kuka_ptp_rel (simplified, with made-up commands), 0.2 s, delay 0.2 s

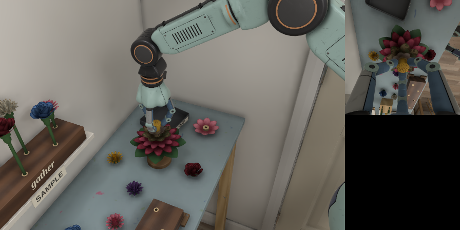R joints -28 41 73 -4 59 -154, 530 285 160, 1 0 -100, -100 -8 -1, 23, tips 0 -19 146, 19 10 146, -16 9 147. Torso joints 286. Base. Camera -55 692 790, 60 -48 -65, -65 -76 -3

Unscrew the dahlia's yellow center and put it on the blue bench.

PTP_REL {A1 0.05, A2 0.08, A3 -0.17, A4 0.14, A5 0.11, A6 18.88}
GRIP(31.0)
SET_thumb({thumb_x 0.0, thumb_y -0.9, thumb_z 0.2})
